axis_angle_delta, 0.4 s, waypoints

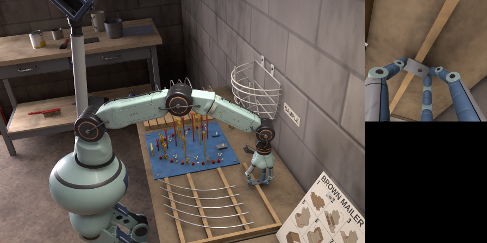R 620 -213 831, -1 0 -100, 100 0 -1, 37, tips 0 -52 149, 10 9 148, -10 10 148. Base. Camera 125 -1310 1871, 14 84 -53, 98 -20 -7

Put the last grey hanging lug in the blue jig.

position: -0.1 0.2 1.9; gripper: 2.2; thumb: 0.0 1.2 -0.1; index: 0.0 -0.4 -0.1; middle: 0.0 -0.4 -0.1
base: 0.0 0.0 0.0
